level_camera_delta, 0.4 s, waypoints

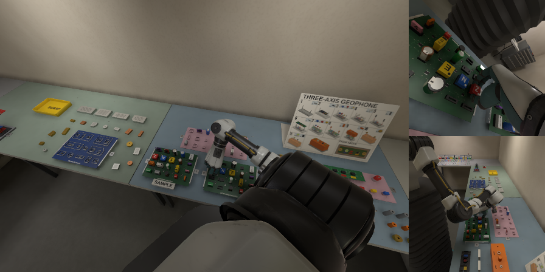R 44 707 357, -18 98 2, -26 -2 -96, 19, tips 14 30 123, 23 64 125, 5 65 124, -10 43 56, -22 42 51. Base. Head -41 52. Camera 737, 0 78 62, 100 0 0

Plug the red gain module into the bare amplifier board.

R500506500500501500485t506534485i498483494m500483494r500500500l500500500 B500500500
